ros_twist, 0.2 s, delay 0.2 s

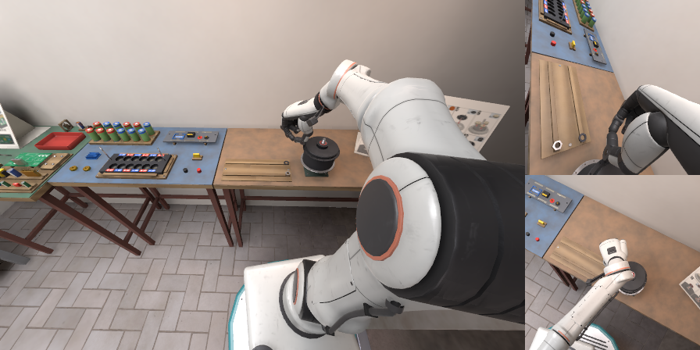R 554 -69 981, 8 -11 -99, 82 57 0, 0, tips 25 57 155, 27 75 157, 9 61 105, -14 57 93, -30 56 84. Base. Head -9 49. Camera 18 144 1415, 65 -10 -75, -15 -99 0

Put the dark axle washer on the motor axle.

twist: {linear: {x: -0.021, y: 0.058, z: -0.116}, angular: {x: 0.00, y: 0.00, z: -0.37}}
gripper: {position: 0.010}
thumb: {thumb_x: 0.000, thumb_y: -0.054, thumb_z: 0.003}
index: {index_x: -0.008, index_y: 0.053, index_z: -0.002}
middle: {middle_x: 0.000, middle_y: 0.000, middle_z: 0.000}
ring: {ring_x: 0.000, ring_y: 0.000, ring_z: 0.000}
little: {little_x: 0.000, little_y: 0.000, little_z: 0.000}
cmd_vel: {linear: {x: 0.000, y: 0.000}, angular: {z: 0.00}}
head: {pan: 0.00, tilt: 0.00}
